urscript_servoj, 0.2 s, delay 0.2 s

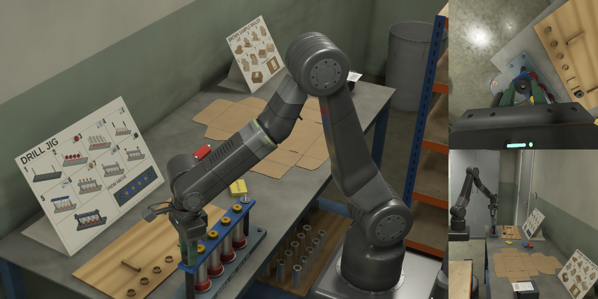R joints -42 32 96 0 52 167, 429 246 159, 0 0 -100, 82 -57 0, 33. Torso joints 490. Base. Camera -183 1198 1147, 41 -75 -53, -88 -48 0
servoj([-0.7344, 0.5554, 1.6744, 0.0013, 0.9147, 2.9080])
rq_move(180)
set_torso([0.490])
set_base([0.000, 0.000, 0.0000])

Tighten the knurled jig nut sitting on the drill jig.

servoj([-0.7352, 0.5567, 1.6743, 0.0011, 0.9146, 2.9089])
rq_move(144)
